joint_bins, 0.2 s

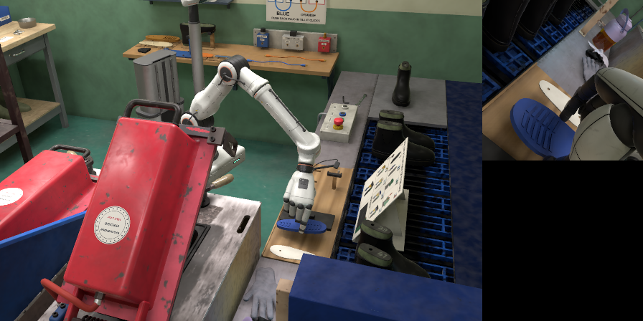R joints 0 32 97 -66 58 82, 687 -126 787, -5 -5 -100, 42 -91 2, 42, tips 21 21 176, 22 106 178, 9 63 93, -15 59 82, -31 59 75. Torso joints 400. Base. Camera 1408 -1386 1947, -53 67 -52, 79 61 -3

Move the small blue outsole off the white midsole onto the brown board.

121 129 126 128 146 139 50 128 128 128 128 128 128 128 128 128 128 128 128 128 128 128 128 128 128 128
